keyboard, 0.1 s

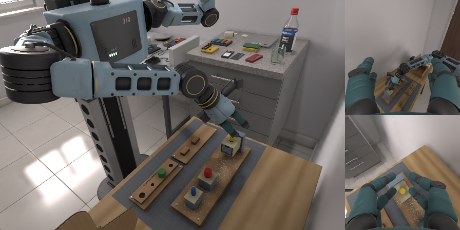R 155 399 481, 60 78 18, 29 0 -96, 26, tips 18 -21 131, 19 21 131, -19 21 131, -19 -21 131. L 49 20 722, -2 9 -100, -100 -4 1, 112, tips 19 66 131, 19 -66 131, -19 -66 131, -19 66 131. Base. Camera 534, -4 59 81, 100 7 0

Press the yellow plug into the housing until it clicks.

R> d4 w3 i1 q1 l1
